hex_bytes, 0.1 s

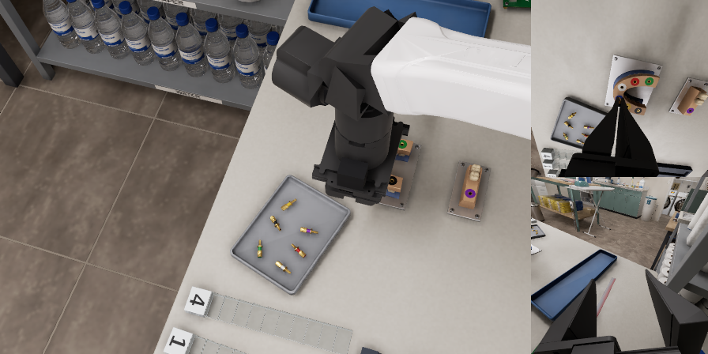R 217 624 750, -96 25 -15, -23 -32 92, 75. L 61 699 390, 0 100 0, 95 0 -31, 4. Camera 747, -8 88 46, 100 9 0

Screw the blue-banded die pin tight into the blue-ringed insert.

8008008008008008000007FD8088037F87FEA42FFF
